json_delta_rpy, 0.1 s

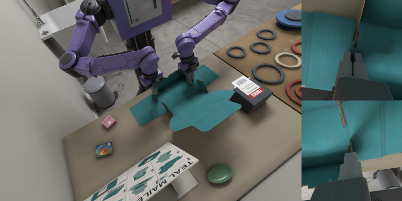R 475 -153 82, 0 0 -100, 8 -100 0, 0. L 476 63 25, 30 3 -95, 8 -100 0, 6. Base. Camera 890 -285 653, -55 13 -83, 44 88 -15

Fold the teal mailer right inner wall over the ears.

{"left": {"grip": 0.41}}
